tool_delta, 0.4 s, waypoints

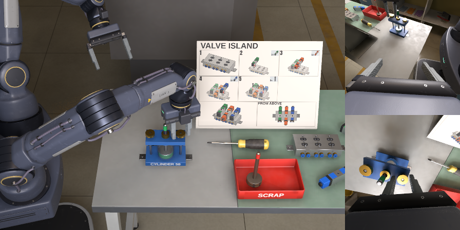R 21 1122 1131, 0 100 0, 94 0 34, 38. L -208 1058 1421, 35 65 -67, -91 6 -41, 110. Base. Camera 2037, 0 68 73, 100 0 0

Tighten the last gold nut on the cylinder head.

R504491442500500478505 L500500500 B500500500
